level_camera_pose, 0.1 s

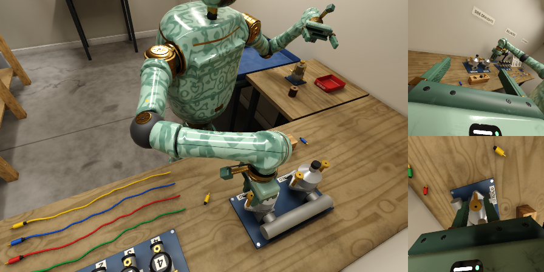R 149 555 286, 1 100 1, -36 0 93, 34. L 484 368 866, -11 7 -99, -98 -16 10, 110. Base. Camera 701, 2 74 68, 100 -3 0
R537639322501600501464500593034 L621592467489507401402484510110 B500500500

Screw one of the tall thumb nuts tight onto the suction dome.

R537639321502600500422501563034
